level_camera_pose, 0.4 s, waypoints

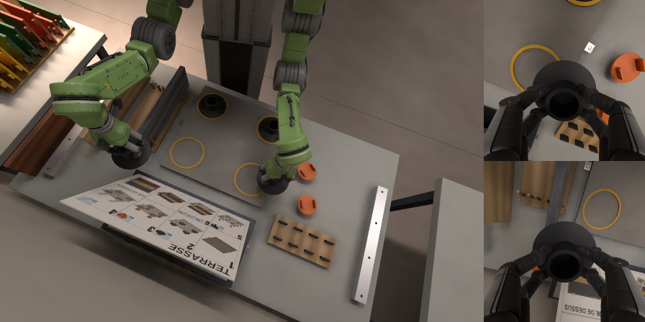R -312 663 269, -1 100 0, 99 1 -11, 35, tips 19 -25 146, 18 26 146, -18 26 146, -18 -25 146. L 160 767 214, 1 100 -1, 100 -1 7, 36, tips 19 26 146, 18 -26 146, -18 -26 146, -18 24 146. Base. Camera 1691, 5 94 33, 100 -6 0
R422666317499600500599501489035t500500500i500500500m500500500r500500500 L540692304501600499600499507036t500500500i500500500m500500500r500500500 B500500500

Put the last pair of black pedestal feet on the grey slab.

R445673325500600500599500489020t500516495i500477492m500478493r500521493 L523700307500600500600500507021t499484495i500522493m500522493r500479493
